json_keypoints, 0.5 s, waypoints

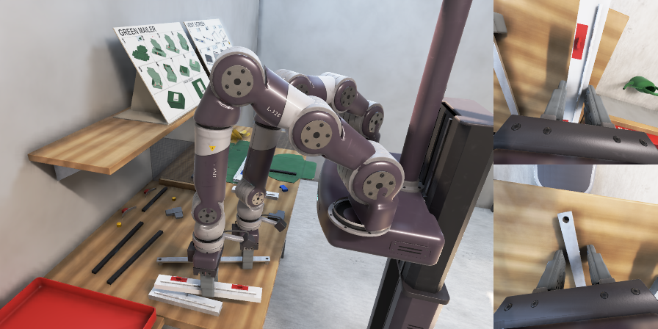R 322 102 18, 0 0 -100, -31 95 0, 38. L 368 278 77, -1 -1 -100, -13 99 -1, 31. Base. Camera 158 821 681, 22 -87 -44, -97 -26 4
{"right": {"points": [321.7, 101.8, 138.0, 330.8, 74.8, 17.9, 312.7, 129.5, 18.0]}, "left": {"points": [369.3, 278.8, 196.9, 364.9, 303.1, 76.8, 371.6, 252.6, 77.1]}, "base": [0.0, 0.0, 0.000]}

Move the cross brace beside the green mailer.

{"right": {"points": [321.8, 100.2, 141.0, 325.1, 91.3, 21.0, 319.0, 110.4, 21.0]}, "left": {"points": [369.0, 278.7, 197.4, 365.3, 298.1, 77.2, 370.7, 257.4, 77.5]}, "base": [0.3, -0.5, 0.000]}
